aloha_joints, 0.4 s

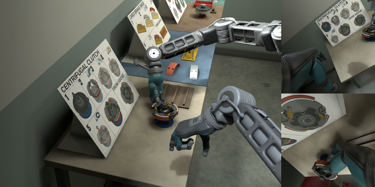R joints 58 65 -72 84 128 -73 88, 512 -271 59, -10 99 -8, 1 -8 -100, 4, tips 16 34 124, 16 60 125, 7 45 63, -10 43 56. L joints 82 54 -79 129 57 -77 60, 468 117 159, 0 0 -100, -95 30 0, 56, tips 15 2 124, 15 -95 126, 6 -43 74, -10 -40 66. Torso joints 288. Base. Camera 656 793 802, -6 -84 -55, -100 7 1
[1.431, 0.940, -1.385, 2.260, 1.003, -1.339, 1.041, 0.58, 0.015, 0.002, 0.124, 0.015, -0.095, 0.126, 0.006, -0.043, 0.074, -0.010, -0.040, 0.066, 1.014, 1.142, -1.261, 1.464, 2.236, -1.271, 1.541, 0.04, 0.016, 0.034, 0.124, 0.016, 0.060, 0.125, 0.007, 0.045, 0.063, -0.010, 0.043, 0.056, 0.288, 0.000, 0.000, 0.000]

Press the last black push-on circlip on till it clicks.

[1.431, 0.939, -1.385, 2.259, 1.003, -1.339, 1.041, 0.58, 0.015, 0.002, 0.124, 0.015, -0.095, 0.126, 0.006, -0.044, 0.074, -0.010, -0.040, 0.066, 1.009, 1.142, -1.260, 1.458, 2.238, -1.272, 1.532, 0.00, 0.018, 0.049, 0.118, 0.019, 0.043, 0.119, 0.007, 0.045, 0.063, -0.011, 0.042, 0.056, 0.288, 0.000, 0.000, 0.000]
